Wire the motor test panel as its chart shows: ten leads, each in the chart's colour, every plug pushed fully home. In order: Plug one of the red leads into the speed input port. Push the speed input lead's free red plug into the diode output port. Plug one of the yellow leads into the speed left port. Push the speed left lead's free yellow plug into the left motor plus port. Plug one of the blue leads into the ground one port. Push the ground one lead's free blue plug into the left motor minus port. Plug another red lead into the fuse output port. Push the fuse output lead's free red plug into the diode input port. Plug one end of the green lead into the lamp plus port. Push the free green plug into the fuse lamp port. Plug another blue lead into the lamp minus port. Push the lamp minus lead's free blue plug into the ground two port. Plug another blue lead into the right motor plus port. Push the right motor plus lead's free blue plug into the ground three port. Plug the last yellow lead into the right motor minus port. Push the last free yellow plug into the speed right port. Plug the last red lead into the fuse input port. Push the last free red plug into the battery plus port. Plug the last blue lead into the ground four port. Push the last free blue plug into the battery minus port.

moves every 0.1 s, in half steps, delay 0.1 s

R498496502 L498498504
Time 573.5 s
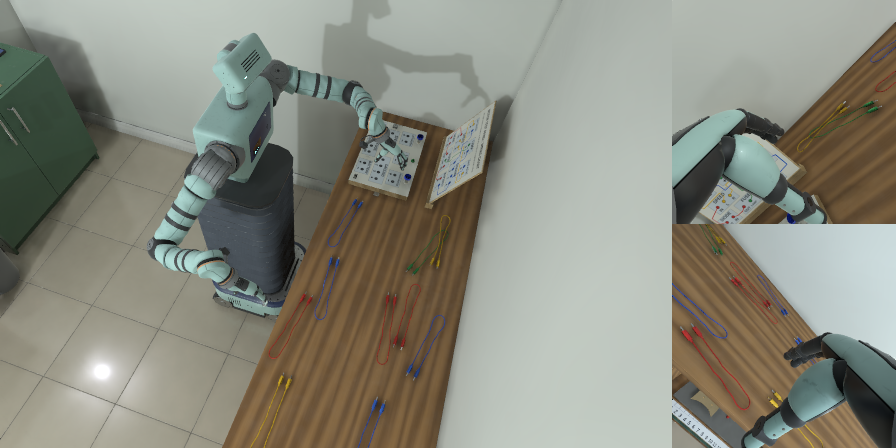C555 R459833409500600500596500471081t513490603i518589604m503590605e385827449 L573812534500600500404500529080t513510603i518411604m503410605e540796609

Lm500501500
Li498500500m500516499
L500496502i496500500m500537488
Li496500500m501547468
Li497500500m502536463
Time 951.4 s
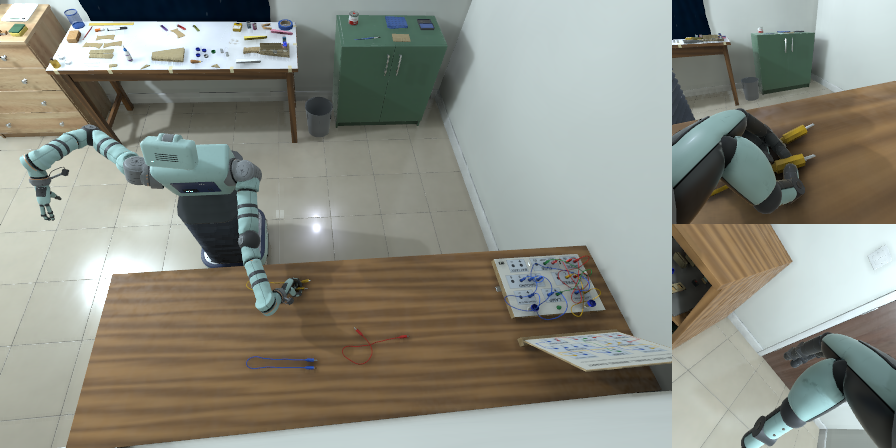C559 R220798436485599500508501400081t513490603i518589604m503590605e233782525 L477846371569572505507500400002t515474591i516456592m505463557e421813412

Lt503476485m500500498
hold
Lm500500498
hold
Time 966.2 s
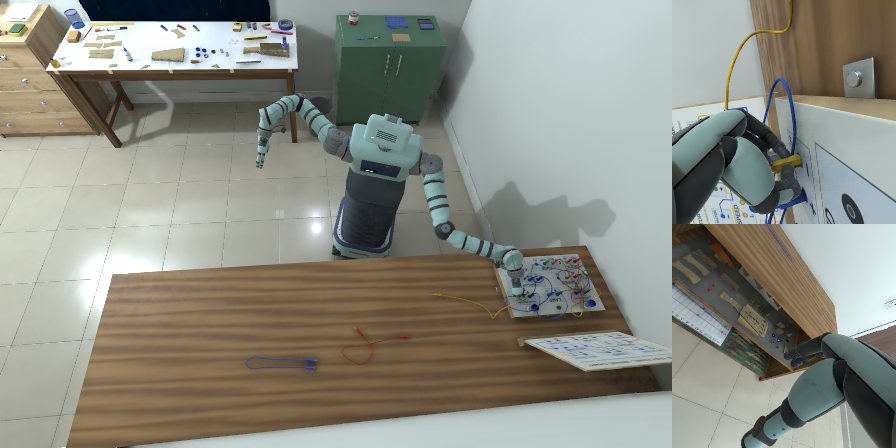C559 R426798513486599504478501402081t513490603i518589604m503590605e465782595 L719836362569567473532506595001t512472590i515454594m506462553e636812430

hold
L504504505t505479488i506522481m500500501
L504502505t504489494i503510490m500501504
Lt502502499i500494497m500502507
L502502504t502507501i499488498m500501506
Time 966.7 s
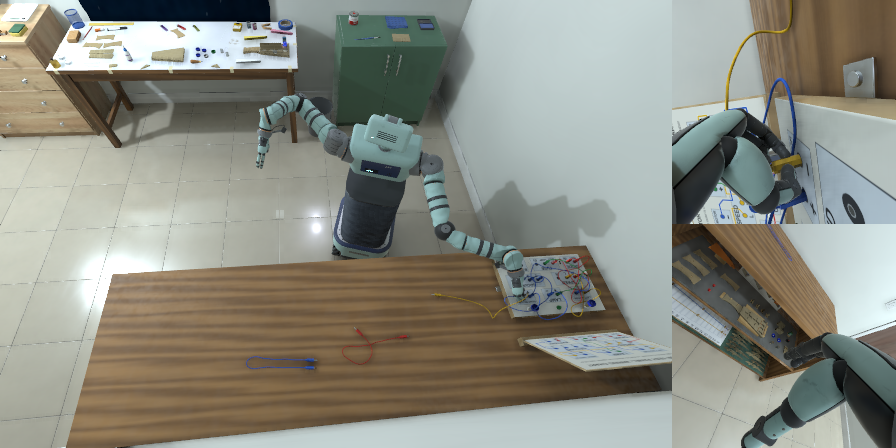C559 R426798513486599504478501402081t513490603i518589604m503590605e465782595 L719836362569567473532505595001t512472590i515454593m506463554e636811430

Lt502509502i499488499
L500496504t501506501i499491500m500500503
L490480506t500502500i500497500m500500503
L477460508m499499504
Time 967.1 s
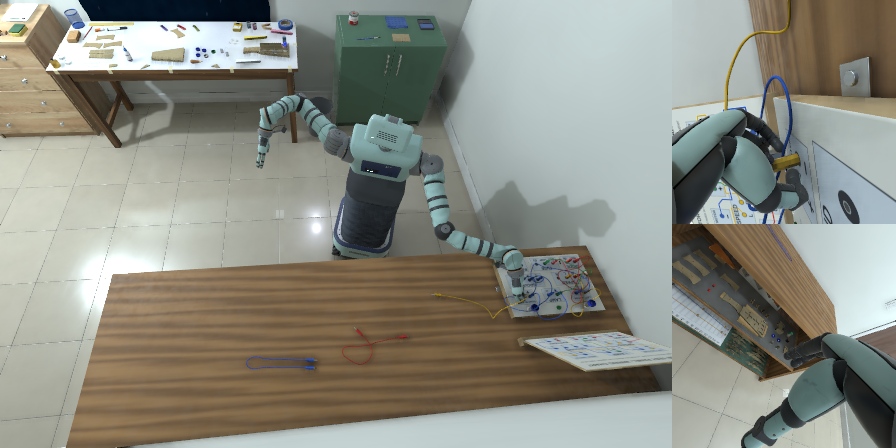C559 R427798513486599504478501402081t513490603i518589604m503590605e465782595 L719836362569567473532505595014t515479591i514442591m506464560e635812430

L456438512501498505500i500501501m500499502
L436420514505498512500
L420418514510498527500i500501500
L413424510516496541500
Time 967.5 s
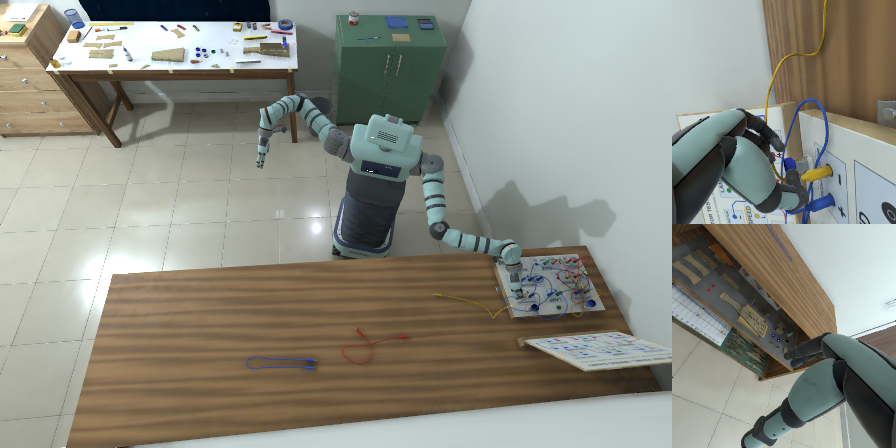C559 R427798513486599504478501402081t513490603i518589604m503590605e465782595 L709824364566570474531505595014t514480591i514442592m505463563e626806428

L411436507517494547500
L410450504518494549500
L412464500519496552500
L416474498518496554500
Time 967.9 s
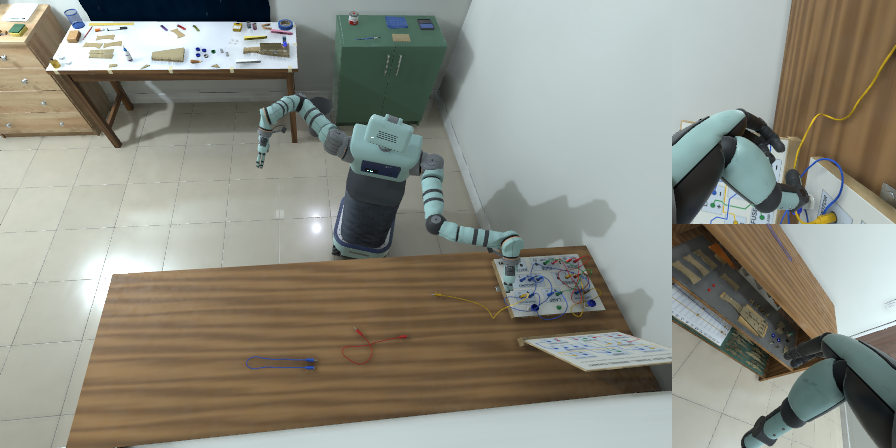C559 R426798513486599504478501402081t513490603i518589604m503590605e465782595 L688811366540590485526504596014t514479591i514442591m506463563e618790426

L420486498518496554500
L423496497515496555500
L424506496515496555500
L426516497515498555500
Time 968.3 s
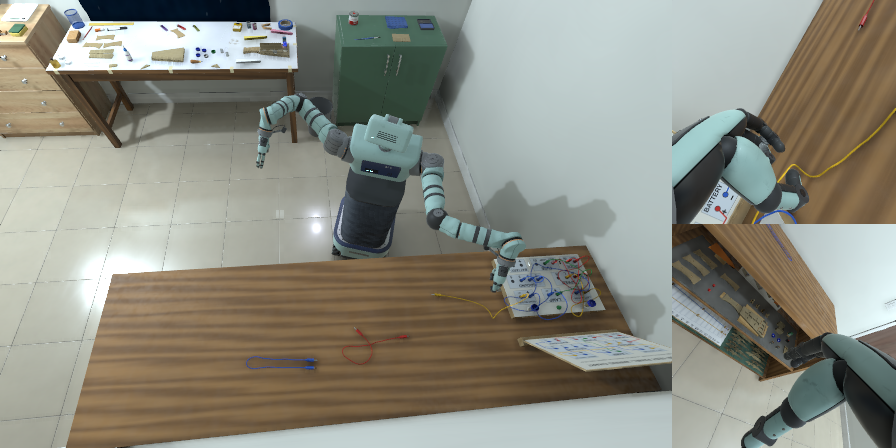C559 R426798513486599504478501402081t513490603i518589604m503590605e465782595 L669808366502600498522502598014t514479591i514442591m506463563e617781426

L430528497513496554500e503498499
L433540496510496554500
L435556497510496554500
L439570497511496553500
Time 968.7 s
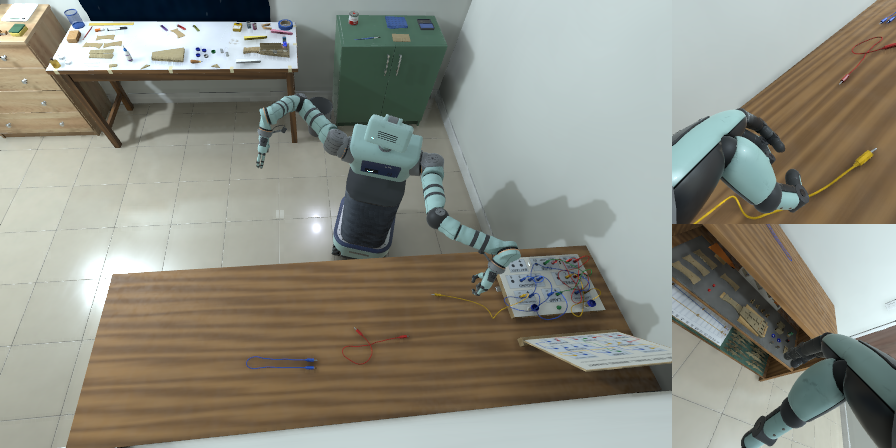C559 R426798513486599504478501402081t513490603i518589604m503590605e465782595 L651815365462592507519501598014t514479591i514442591m506463563e617781426

L453578498507498543500
L467576502504498533500
L480560502503498518500
L489538503
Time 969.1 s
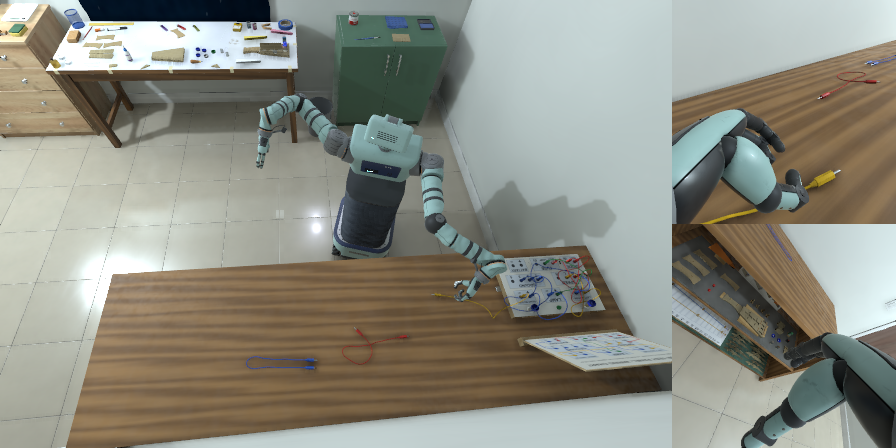C559 R426798513486599504478501402081t513490603i518589604m503590605e465782595 L639831364433574511516500599014t514479591i514442591m506463563e618791426

L498518503
L501504503500500500500
hold
hold
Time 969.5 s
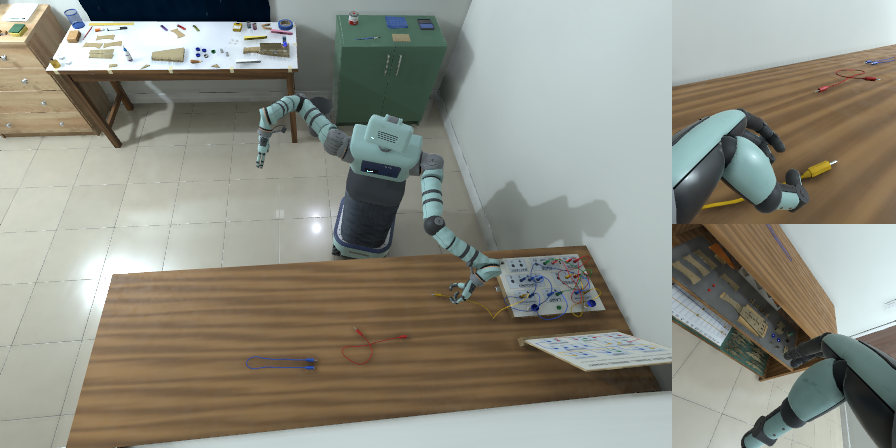C559 R426798513486599504478501402081t513490603i518589604m503590605e465782595 L637837364432572511516500599014t514479591i514442591m506463563e618794426

hold
hold
L503496502
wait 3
L478512506500492500500
